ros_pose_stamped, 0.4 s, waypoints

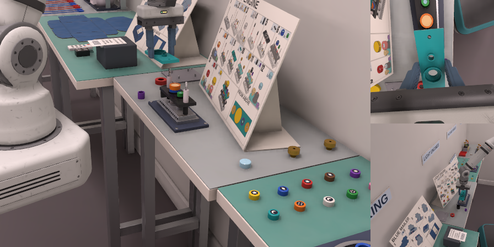R 487 116 140, -1 -6 -100, -97 24 0, 45. Base. Camera -191 -827 481, 57 70 -42, 78 -62 2
pose: {position: {x: 0.4869, y: 0.1161, z: 0.1402}, orientation: {x: 0.615, y: -0.788, z: 0.020, w: 0.022}}
gripper: {position: 0.0453}
base: {forward: 0.0000, left: 0.0000, turn_left: 0.000}

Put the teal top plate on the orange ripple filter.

pose: {position: {x: 0.4714, y: 0.0358, z: 0.1417}, orientation: {x: 0.613, y: -0.790, z: 0.001, w: -0.004}}
gripper: {position: 0.0355}
base: {forward: -0.0009, left: 0.0000, turn_left: 0.000}
